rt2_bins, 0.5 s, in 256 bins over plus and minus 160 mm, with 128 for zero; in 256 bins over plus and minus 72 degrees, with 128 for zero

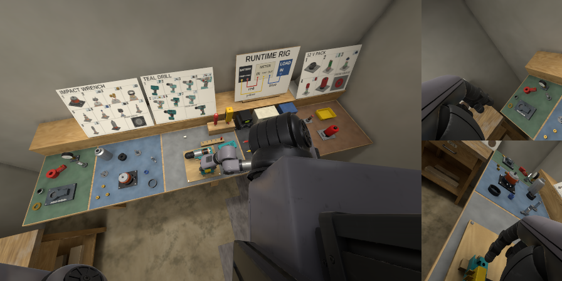R 216 -301 892, 0 0 -100, 99 14 0, 27, tips 15 18 124, 23 76 126, 5 43 69, -11 41 61, -27 38 55. L 621 -50 1498, 0 0 -100, -100 0 0, 96, tips 15 12 123, 26 -105 124, 5 -106 125, -16 -106 122, -40 -102 103. Base. Head -83 62. Camera 168 -63 1723, 6 -46 -89, -99 -12 0

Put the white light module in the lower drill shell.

0 179 58 149 121 123 167 213 128 132 128 127 122 127 128 128 127 128 128 128 128 128 128 128 128 128 128 128 128 0 128 128 128 128 128 128 128 128 128 128 128 128 128 128 128 128 128 128 128 128
